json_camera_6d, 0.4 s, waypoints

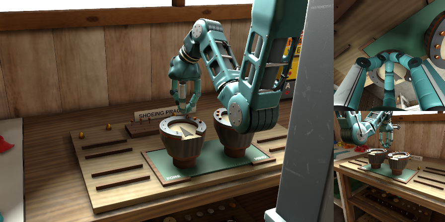R 52 -10 1016, 0 92 38, 75 25 -61, 1, tips 0 -8 154, 8 4 153, -8 5 153. Base. Camera 1417, 0 -92 -38
{"arm": {"position": [0.052, -0.010, 1.016], "rotation": [0.661, -0.283, 0.695, 0.751, 0.255, -0.610], "gripper": 0.001, "thumb": [0.000, -0.008, 0.154], "index": [0.008, 0.004, 0.153], "middle": [-0.008, 0.005, 0.153]}, "base": [0.000, 0.000, 0.000]}

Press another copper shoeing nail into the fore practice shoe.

{"arm": {"position": [-0.032, -0.008, 1.159], "rotation": [0.661, -0.283, 0.695, 0.750, 0.255, -0.610], "gripper": 0.017, "thumb": [0.000, -0.017, 0.153], "index": [0.015, 0.008, 0.152], "middle": [-0.014, 0.008, 0.152]}, "base": [0.000, 0.000, 0.000]}
